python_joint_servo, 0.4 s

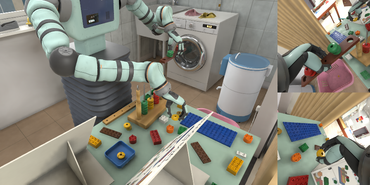R joints 63 33 -73 80 50 -61 68, 572 -72 836, 6 -9 -99, 93 37 2, 24, tips 13 21 104, 20 57 105, 5 57 105. L joints 13 45 -14 140 69 -114 87, 376 222 951, -2 -13 -99, -100 -2 3, 24, tips 13 -20 104, 20 -57 105, 5 -57 105. Torso joints 289. Base. Camera 832 -581 1320, -55 63 -55, 76 65 -3
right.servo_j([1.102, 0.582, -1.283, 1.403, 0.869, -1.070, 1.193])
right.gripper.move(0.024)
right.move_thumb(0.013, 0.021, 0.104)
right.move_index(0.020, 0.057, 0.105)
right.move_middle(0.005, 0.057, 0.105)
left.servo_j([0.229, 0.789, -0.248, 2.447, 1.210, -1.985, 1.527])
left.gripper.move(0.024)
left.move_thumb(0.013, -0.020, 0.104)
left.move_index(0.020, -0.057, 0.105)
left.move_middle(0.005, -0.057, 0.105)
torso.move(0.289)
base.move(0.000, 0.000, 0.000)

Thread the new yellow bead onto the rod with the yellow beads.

right.servo_j([1.154, 0.676, -1.289, 1.769, 0.964, -1.280, 1.317])
right.gripper.move(0.009)
right.move_thumb(0.014, 0.032, 0.102)
right.move_index(0.019, 0.051, 0.104)
right.move_middle(0.006, 0.051, 0.103)
left.servo_j([0.229, 0.788, -0.250, 2.444, 1.207, -1.984, 1.525])
left.gripper.move(0.009)
left.move_thumb(0.016, -0.043, 0.096)
left.move_index(0.019, -0.043, 0.101)
left.move_middle(0.004, -0.046, 0.101)
